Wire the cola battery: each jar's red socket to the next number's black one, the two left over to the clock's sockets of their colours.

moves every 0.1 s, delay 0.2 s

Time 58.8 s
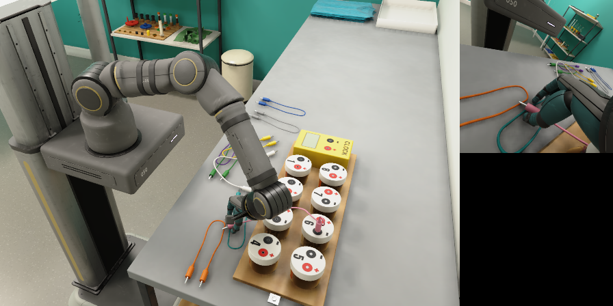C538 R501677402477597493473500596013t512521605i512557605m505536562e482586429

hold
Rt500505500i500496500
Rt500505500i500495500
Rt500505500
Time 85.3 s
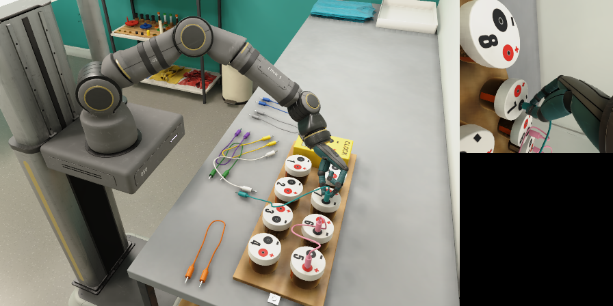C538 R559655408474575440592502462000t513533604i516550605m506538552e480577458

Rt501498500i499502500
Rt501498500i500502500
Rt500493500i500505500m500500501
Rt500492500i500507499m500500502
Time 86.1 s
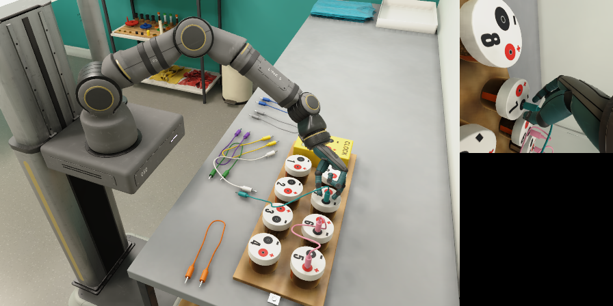C538 R559655408474575440592502462013t513522604i513559605m506537556e480577458

R502495504
R503489508m500499503
R504483513501501499500
R503478516504502498500
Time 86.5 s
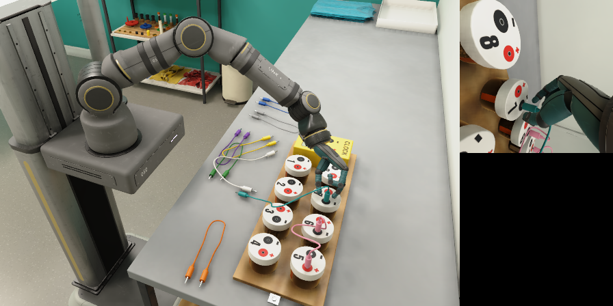C538 R559655409474575440592502462013t513521604i513558605m505536561e480577458

R501476518506503497500
R495478515510504496500
R488483511512504495500
R482488506515504494500
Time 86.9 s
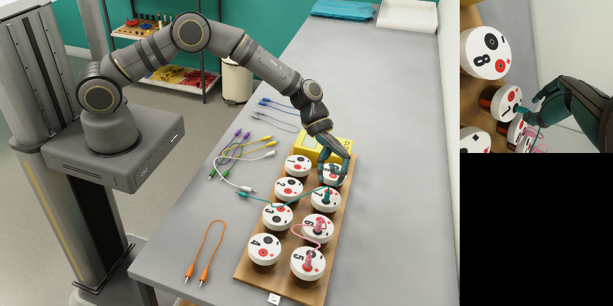C538 R560649414474578443592502460013t513521604i513557605m505536562e479575459

R478492503516502493500
R476494501517500493500
R475495501517498493500
R475496501517495493500
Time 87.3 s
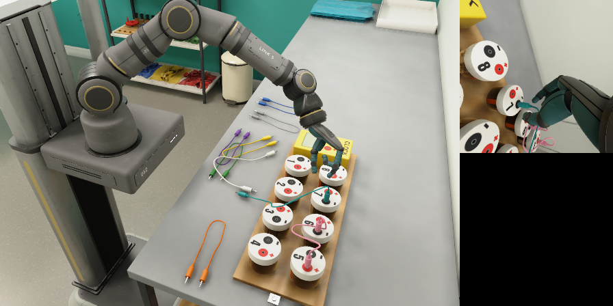C538 R556645417478587456590501457013t513521604i513557605m505536562e474566457

R475496500517493493500
R475497500518490494500
R475497500518488494500
R475498500518485495500
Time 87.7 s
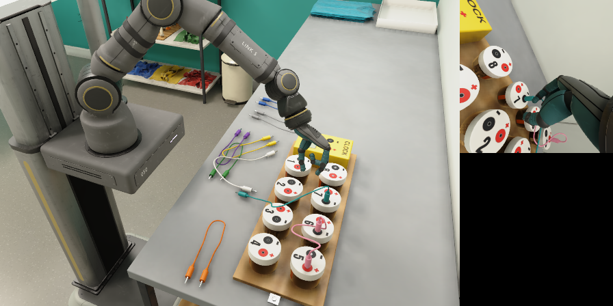C538 R548644418487595471593501462013t513521604i513557605m505536562e466557453

R476500500518483495500
R478502500518481496500
R480503500517479497500
R482504500517477498500e471511421
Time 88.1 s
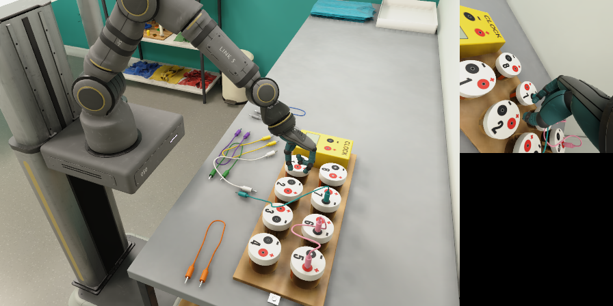C538 R541645419495599488597502477013t513521604i513557605m505536562e458550443

R483504500518474499500e470523415
R483504500519471500500
R484503499520468501500
R484503498520465502500
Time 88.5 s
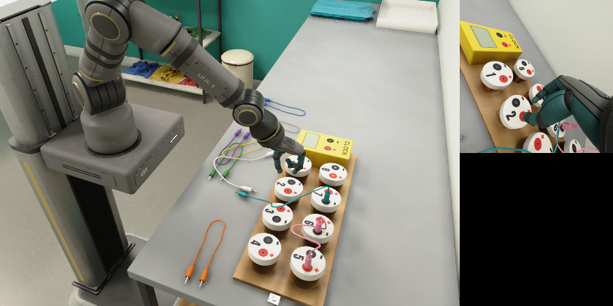C538 R535647420497600504600503501013t513521604i513557605m505536562e449551421

R484504498520463504500
R483507499519461506500
R483509500518459509500
R482513502515459510500
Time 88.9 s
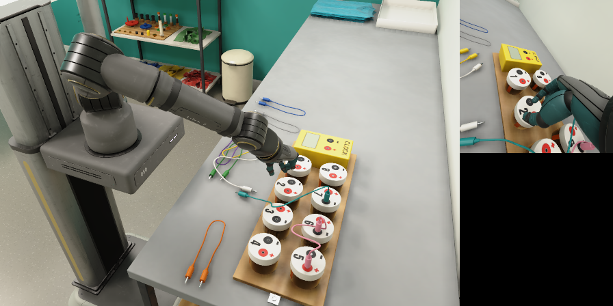C538 R530648421490597522593501537013t513521604i513557605m505536563e442566399

R481518503513461510500
R481521503509467509500
R482522503507474508500
R486518502504483506500
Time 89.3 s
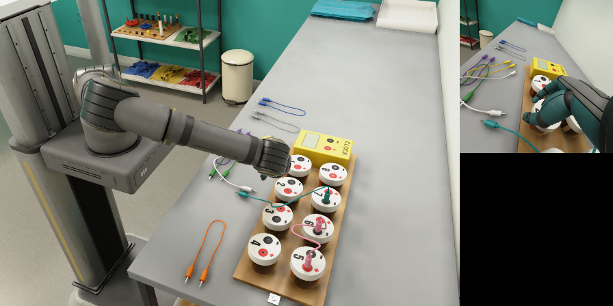C538 R524652421470591529569500572013t513521604i513557605m505536563e447582391

hold
hold
hold
hold
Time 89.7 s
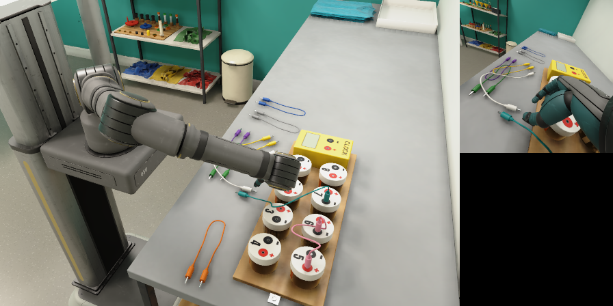C538 R520657422460587527555500584013t513521604i513557605m505536563e453590392

R497504501500501499500
R494510503499502499500
R489519505499504498500
R485526507499505498500
R483531508499506498500
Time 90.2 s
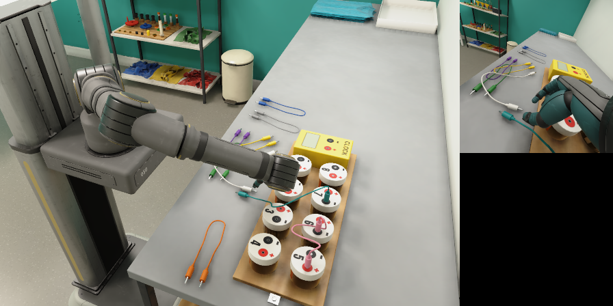C538 R519659422460588527555500584013t513521604i513557605m505536563e453590392

R482533509499506498500
R484531508
R486527508499503499500
R490522506
